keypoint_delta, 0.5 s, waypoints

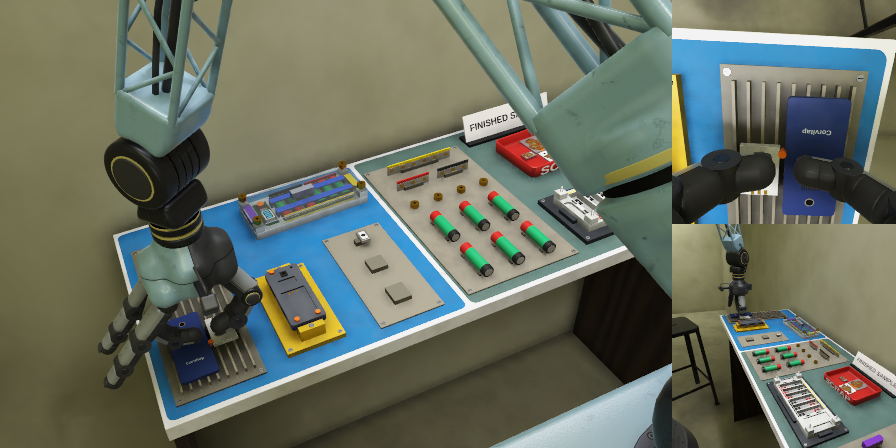R -213 640 587, 0 100 1, -92 0 -40, 12, tips 0 -18 157, 30 124 157, 0 17 160, -30 123 158. Base. Camera 670, -4 62 78, 100 7 0

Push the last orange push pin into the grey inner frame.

R499510501505501502497501498t500500500i500500500m500500501r500501499 B500500500
